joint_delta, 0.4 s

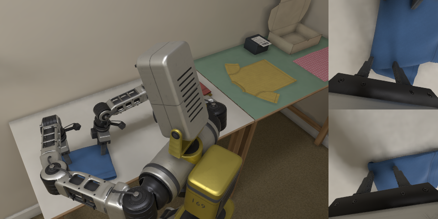R joints 80 24 -93 89 -100 76 10, 474 -49 29, 7 10 -99, -83 55 0, 54. L joints 80 12 -89 52 90 -83 -84, 557 73 29, -7 -10 -99, -84 55 0, 54. Torso joints 390. Base. Camera -234 576 1100, 39 -63 -67, -83 -56 4

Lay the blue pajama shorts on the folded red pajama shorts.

R498499499499498498501500 L496499499497498504499500 B500500500
